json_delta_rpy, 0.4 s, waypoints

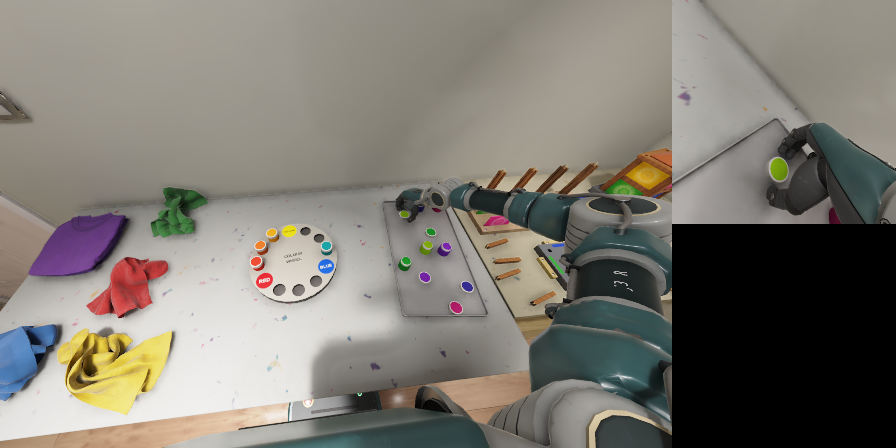R 633 -322 21, 1 0 -100, 97 25 1, 47, tips 15 16 124, 24 78 125, 7 78 125, -10 40 66, -22 39 59. Base. Camera 128 -13 654, 61 -6 -79, -11 -99 0

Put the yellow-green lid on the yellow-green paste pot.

{"arm": {"position": {"x": 0.6, "y": 0.6, "z": -2.8}, "grip": 0.19, "thumb": {"thumb_x": 1.5, "thumb_y": 24.9, "thumb_z": -5.4}, "index": {"index_x": -1.5, "index_y": -13.6, "index_z": -2.0}, "middle": {"middle_x": -1.0, "middle_y": -13.1, "middle_z": -3.0}, "ring": {"ring_x": 0.0, "ring_y": 0.0, "ring_z": -2.5}, "little": {"little_x": 1.0, "little_y": 0.0, "little_z": -2.0}}, "base": {"forward": 0.0, "left": 0.1, "turn_left": 0.0}}
